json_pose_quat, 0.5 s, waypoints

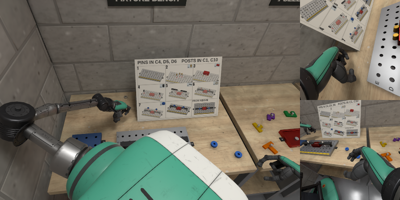R 494 -214 155, -44 54 -72, 77 63 1, 42, tips 15 18 124, 24 75 126, 6 75 125, -10 40 66, -21 39 60. L 362 469 80, -1 0 -100, -100 3 1, 22, tips 17 -21 106, 17 -73 107, 6 -44 74, -10 -40 66, -21 -39 59. Base. Camera -74 -30 888, 57 41 -71, 62 -78 4
{"right": {"position": [0.494, -0.214, 0.155], "rotation": [0.336, -0.395, -0.839, -0.164], "gripper": 0.042, "thumb": [0.015, 0.018, 0.124], "index": [0.024, 0.075, 0.126], "middle": [0.006, 0.075, 0.125], "ring": [-0.010, 0.040, 0.066], "little": [-0.021, 0.039, 0.060]}, "left": {"position": [0.362, 0.469, 0.080], "rotation": [0.003, 0.697, -0.717, -0.001], "gripper": 0.022, "thumb": [0.017, -0.021, 0.106], "index": [0.017, -0.073, 0.107], "middle": [0.006, -0.044, 0.074], "ring": [-0.010, -0.040, 0.066], "little": [-0.021, -0.039, 0.059]}, "base": [0.000, 0.000, 0.000]}

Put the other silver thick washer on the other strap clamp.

{"right": {"position": [0.495, -0.214, 0.155], "ring": [-0.010, 0.041, 0.066]}, "left": {"position": [0.503, 0.596, 0.038], "rotation": [0.001, 0.738, -0.675, -0.006], "thumb": [0.016, -0.021, 0.106], "index": [0.016, -0.074, 0.107]}}
